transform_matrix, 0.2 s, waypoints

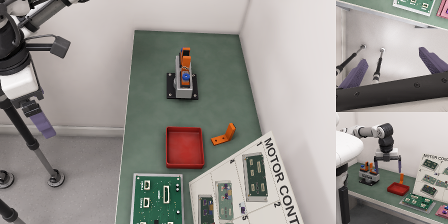R 463 -188 312, 13 -4 -99, 43 -90 9, 110. Base. Camera 682 -535 781, 5 60 -80, 100 0 6
matrix: 0.891 0.435 0.131 0.463 0.443 -0.896 -0.040 -0.188 0.100 0.094 -0.991 0.312; gripper: 0.110
base: 0.000 0.000 0.000

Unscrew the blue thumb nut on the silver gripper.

matrix: 0.977 -0.184 0.108 0.525 -0.181 -0.983 -0.031 -0.129 0.112 0.011 -0.994 0.300; gripper: 0.086
